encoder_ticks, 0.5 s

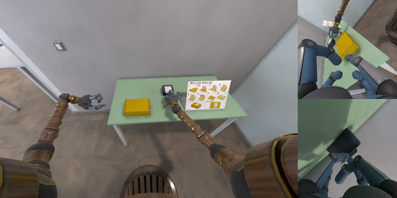R joints 64 32 -91 86 -34 -28 70, 877 -281 76, 97 -2 -26, 26 0 97, 0, tips 0 -3 175, -26 0 114, 0 11 173, -95 0 179. L joints 64 48 -65 65 111 -98 -9, 673 358 177, 0 -93 -36, -100 4 -9, 15, tips 0 0 178, 34 0 132, 0 -34 132, -34 0 132. Torso joints 423. Base. Camera 115 -3 865, 66 -4 -75, -6 -100 0
2771,2407,1011,3022,1658,1732,2847,0,0,-3,175,-26,0,114,0,11,173,-95,0,179,2774,2591,1307,2788,3310,933,1947,15,0,0,178,34,0,132,0,-34,132,-34,0,132,423,0,0,2048

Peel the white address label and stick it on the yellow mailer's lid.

2772,2408,1009,3026,1661,1730,2845,0,0,19,160,-26,0,114,0,-3,164,-95,0,179,2774,2591,1307,2788,3310,933,1947,15,0,1,179,34,0,132,0,-34,132,-34,0,132,423,0,0,2048
